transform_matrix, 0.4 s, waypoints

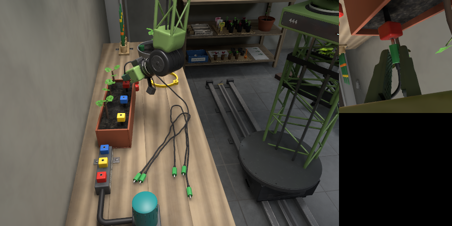R 837 -330 137, 25 -80 -54, 96 30 0, 13. Base. Camera 1237 485 646, -48 -63 -61, -80 60 0
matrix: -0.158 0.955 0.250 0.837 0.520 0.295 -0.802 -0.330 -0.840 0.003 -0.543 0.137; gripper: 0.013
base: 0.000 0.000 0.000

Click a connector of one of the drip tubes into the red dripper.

matrix: -0.158 0.955 0.250 0.836 0.520 0.296 -0.801 -0.330 -0.840 0.004 -0.543 0.122; gripper: 0.000
base: 0.000 0.000 -0.001
